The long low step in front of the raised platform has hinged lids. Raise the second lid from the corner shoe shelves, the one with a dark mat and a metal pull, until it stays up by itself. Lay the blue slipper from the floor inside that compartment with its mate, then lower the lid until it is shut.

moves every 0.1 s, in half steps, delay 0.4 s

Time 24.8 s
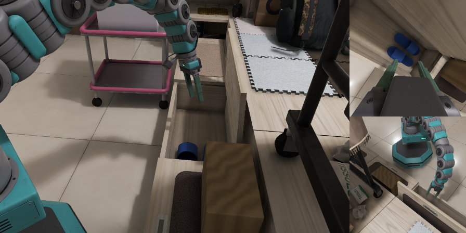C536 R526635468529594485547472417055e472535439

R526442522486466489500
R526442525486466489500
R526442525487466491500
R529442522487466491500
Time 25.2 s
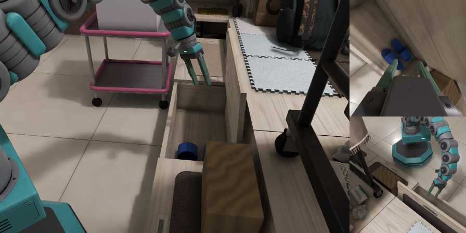C536 R531622472541590485564460434055e469531440

R528444523486466489500
R528444526486466489500
R535448524487468491500
R553464520488470492500
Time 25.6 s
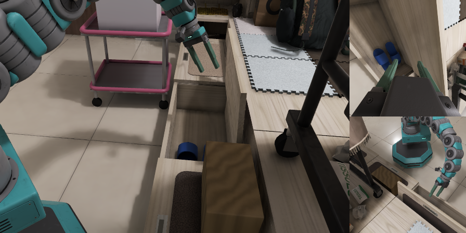C536 R537610478551585487575449458055e467528440

R567486513489474495500
R561512505494486497500
R548536496
R534540496
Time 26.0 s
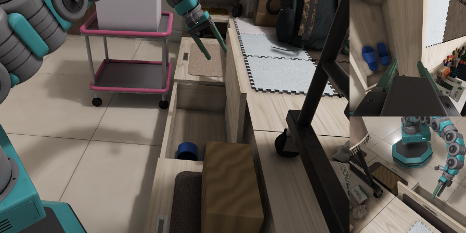C536 R543600483559580491578441480055e467527441

R523540496
R511522497
R504504498501498499500
hold
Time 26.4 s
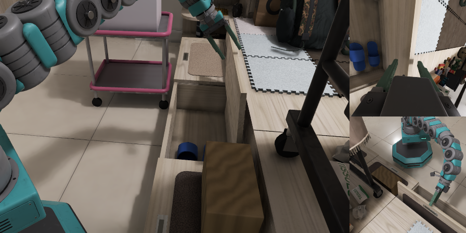C536 R557603484561579494578438493055e477538441

hold
R473504502500500492485
R448510503500500486500
R429514505499500483500
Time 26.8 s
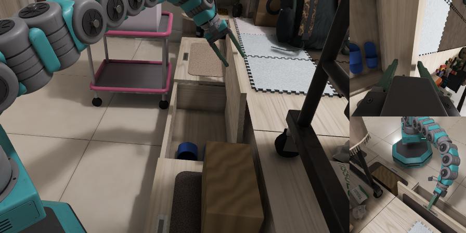C536 R559607484562578495578438493055e478540441

R424526505499502483500
R421538505498502482500
R421546505498500482500
R424550505498500482500
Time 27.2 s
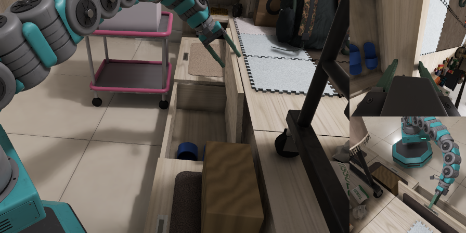C536 R552608485568574495573432493049e468536442

R427550505498500484500
R428554506498500490500
R429560505e453546521
R435568502e461546518
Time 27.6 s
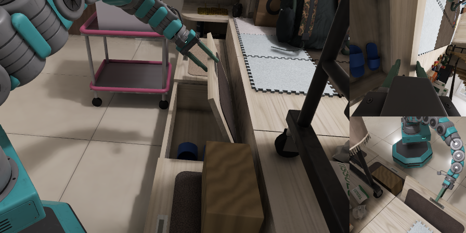C536 R535617486578562494562422495040e451542447

R442572503
R452574504
R459574503
R466574501
